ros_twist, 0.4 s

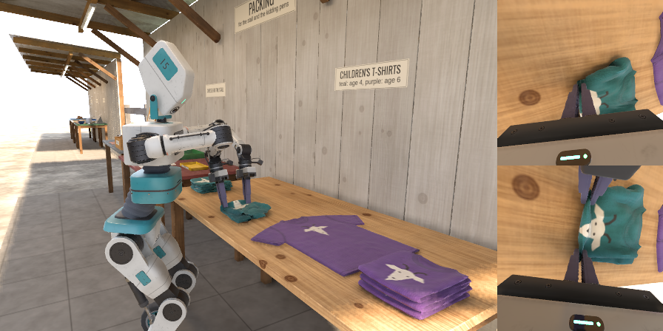R 339 61 32, 21 -20 -96, 47 -84 28, 7. L 450 124 32, 6 -28 -96, 49 -82 27, 7. Base. Camera 461 -1517 506, 0 98 -18, 100 0 0

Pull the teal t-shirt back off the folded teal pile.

right_twist: {linear: {x: 0.000, y: 0.000, z: 0.000}, angular: {x: 0.00, y: 0.00, z: 0.00}}
right_gripper: {position: 0.036}
left_twist: {linear: {x: 0.000, y: 0.000, z: 0.000}, angular: {x: 0.00, y: 0.00, z: 0.00}}
left_gripper: {position: 0.036}
cmd_vel: {linear: {x: 0.000, y: 0.000}, angular: {z: 0.000}}
